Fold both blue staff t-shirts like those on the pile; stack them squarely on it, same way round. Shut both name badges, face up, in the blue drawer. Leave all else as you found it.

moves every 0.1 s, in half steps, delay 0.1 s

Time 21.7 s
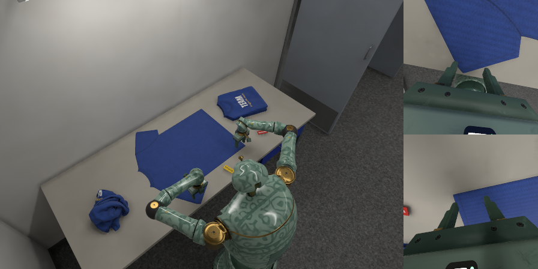C550 R559870533500600500424500435059e625804504 L486870438500600500577500564059e436808386

hold
hold
L500498500
hold
hold
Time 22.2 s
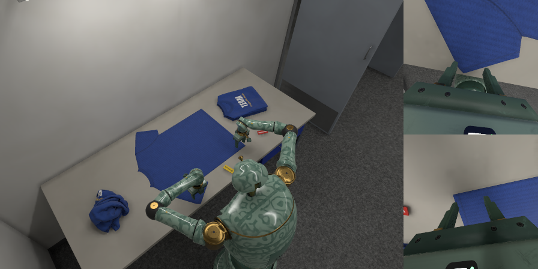C550 R559870533500600500424500435059e625803504 L486870438500600500577500564059e436807386

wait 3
R501498498
hold
hold
R500510500 L502510501
R501520503500502500500 L502520501
R500526504 L500524500
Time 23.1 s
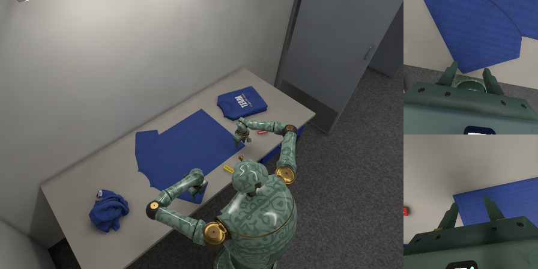C550 R559872533500600500424500435059e625804504 L486872438500600500577500564059e436809386

R501524503 L500524500
R501524503502502501500 L502524501
R501522503 L502522501
R501514503 L500512500
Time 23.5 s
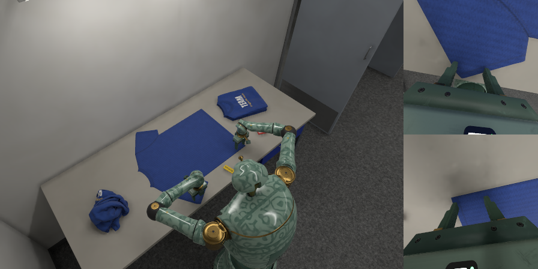C550 R559878534500600500423500436059e624807505 L486877438500600500577500564059e437813387

hold
hold
hold
R501502498 L500502500
R501504498 L500506500
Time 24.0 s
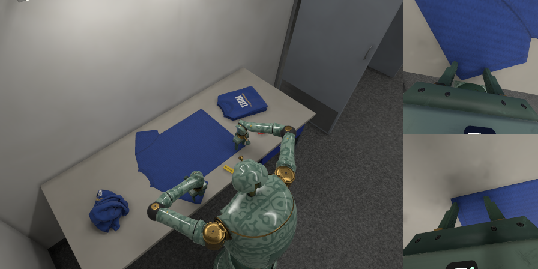C550 R559878535500600500423500436059e624807505 L486878438500600500577500564059e437813387

hold
R500500500
hold
hold
R501502498 L501502498
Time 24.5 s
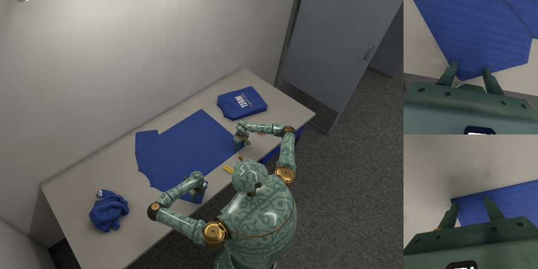C550 R559879534500600500423500436059e624807505 L486878438500600500577500564059e437813387

R501504498 L501504498
hold
R500500500
hold
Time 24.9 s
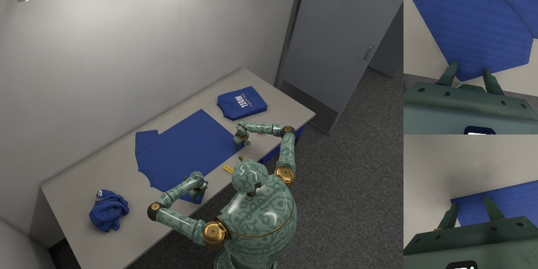C550 R559879534500600500423500436059e624807505 L486879438500600500577500564059e437814387

L500500500
hold
R500502500 L500502500
R500506500 L501504498
L501504498
L500504500
L500504500498500499500
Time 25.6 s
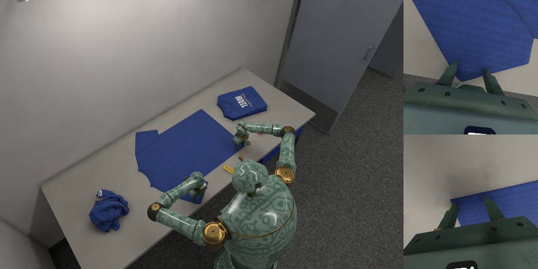C550 R559880534500600501423500436059e623808505 L486879438500600500577500564059e437814387

hold
hold
R500504500498500499493 L500504500500500500493
hold
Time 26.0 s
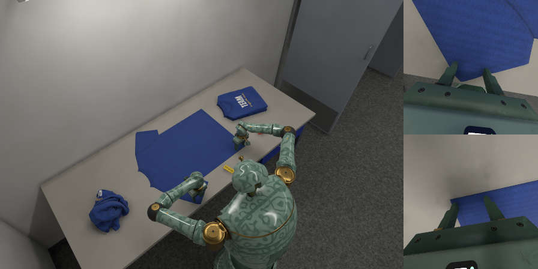C550 R559880534500600500423500436058e623808505 L486879438500600500577500564055e437814387

R500504500499500502500
R501504498
hold
hold
